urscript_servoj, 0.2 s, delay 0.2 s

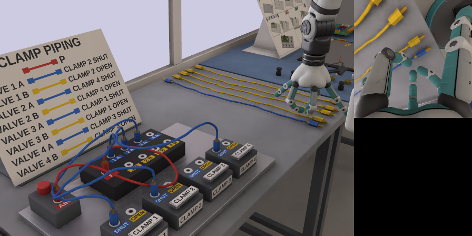R joints 34 39 126 0 16 -123, 391 -219 40, 0 0 -100, 0 100 0, 18, tips 0 -17 133, 109 -35 133, 10 14 132, -10 13 132, -113 -37 129. Torso joints 802. Base. Camera -2 843 558, 57 -69 -45, -77 -64 -1
servoj([0.5854, 0.6729, 2.1962, -0.0069, 0.2752, -2.1543])
rq_move(226)
set_thumb([0.000, -0.017, 0.133])
set_index([0.109, -0.035, 0.133])
set_middle([0.010, 0.014, 0.132])
set_ring([-0.010, 0.013, 0.132])
set_little([-0.113, -0.037, 0.129])
set_torso([0.802])
set_base([0.000, 0.000, 0.0000])

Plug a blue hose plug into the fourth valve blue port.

servoj([0.5805, 0.7237, 2.1857, -0.0077, 0.2350, -2.1482])
set_thumb([0.000, -0.017, 0.132])
set_index([0.113, -0.036, 0.129])
set_middle([0.010, 0.014, 0.133])
set_little([-0.112, -0.037, 0.129])
set_base([0.000, 0.000, 0.0003])
